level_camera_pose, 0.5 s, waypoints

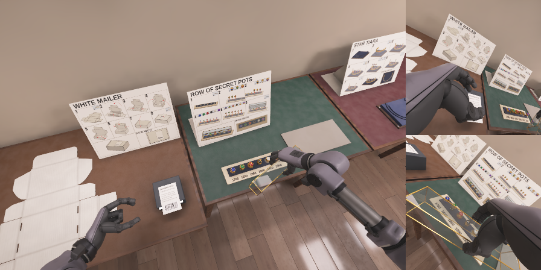R 321 747 270, -5 100 -6, -61 2 79, 45, tips 15 16 125, 23 76 125, 5 76 126, -12 43 56, -28 40 51. L -225 641 83, 83 43 34, 47 -22 -86, 48, tips 15 -15 124, 23 -78 126, 5 -78 126, -11 -40 66, -27 -37 59. Base. Head -17 60. Camera 877, 0 87 50, 100 0 0
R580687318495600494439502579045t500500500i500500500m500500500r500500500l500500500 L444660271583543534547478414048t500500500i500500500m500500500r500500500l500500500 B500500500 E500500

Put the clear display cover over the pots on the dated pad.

R571683325499600498452501588029t501516498i499492499m500491498 L444660271584542534546477414048
